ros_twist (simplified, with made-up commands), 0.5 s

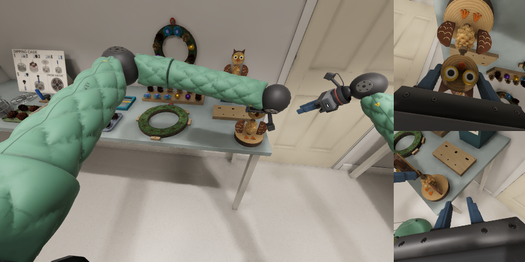R 788 -368 187, 38 55 -74, 82 -57 0, 32. L 755 -171 182, 71 -1 -71, 1 100 0, 74. Base. Camera 146 7 586, 73 11 -67, 15 -99 -1

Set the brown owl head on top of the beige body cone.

right_twist: {linear: {x: 0.000, y: 0.000, z: 0.000}, angular: {x: 0.00, y: 0.00, z: 0.00}}
right_gripper: {position: 0.032}
left_twist: {linear: {x: 0.021, y: 0.000, z: -0.027}, angular: {x: 0.00, y: 0.00, z: 0.00}}
left_gripper: {position: 0.058}
cmd_vel: {linear: {x: 0.000, y: 0.000}, angular: {z: 0.000}}
